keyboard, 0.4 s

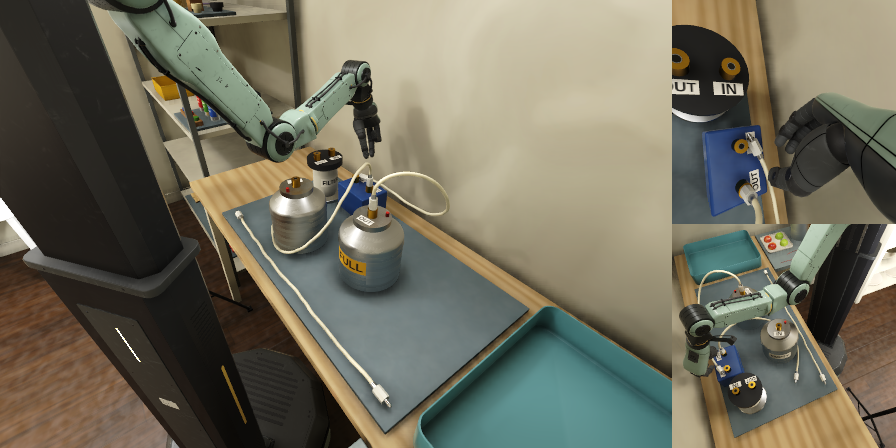R 99 491 1039, 14 90 -41, 25 36 90, 32, tips 19 31 148, 30 82 150, 8 82 150, -13 48 80. Base. Camera 712, -1 61 79, 100 2 0

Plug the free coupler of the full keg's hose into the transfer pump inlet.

> d6 f10 s1 i12 e11 j4
